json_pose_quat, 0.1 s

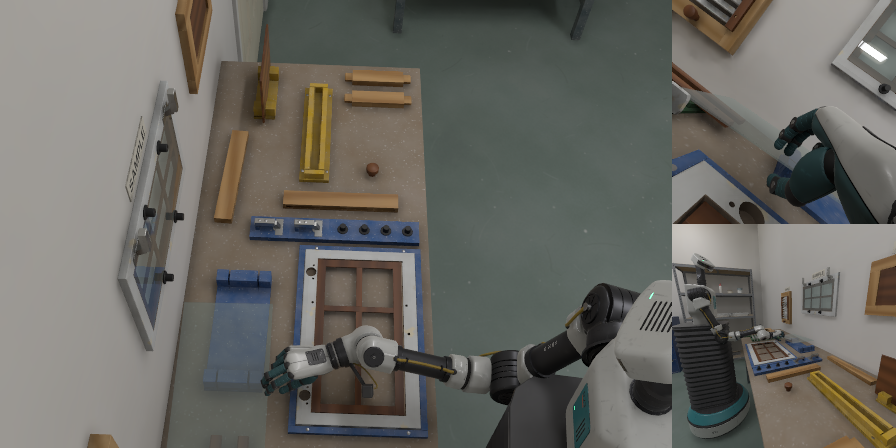R 641 -124 48, 63 29 -72, 66 29 69, 30, tips 15 24 124, 24 69 126, 7 69 125, -10 40 66, -21 39 59. Base. Camera 467 537 1657, 5 -57 -82, -99 -13 3
{"arm": {"position": [0.641, -0.124, 0.048], "rotation": [0.202, 0.504, 0.778, 0.315], "gripper": 0.030, "thumb": [0.015, 0.024, 0.124], "index": [0.024, 0.069, 0.126], "middle": [0.007, 0.069, 0.125], "ring": [-0.010, 0.040, 0.066], "little": [-0.021, 0.039, 0.059]}, "base": [0.000, 0.000, 0.000]}

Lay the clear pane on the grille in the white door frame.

{"arm": {"position": [0.646, -0.123, 0.047], "rotation": [0.204, 0.499, 0.780, 0.316], "index": [0.023, 0.069, 0.126]}}
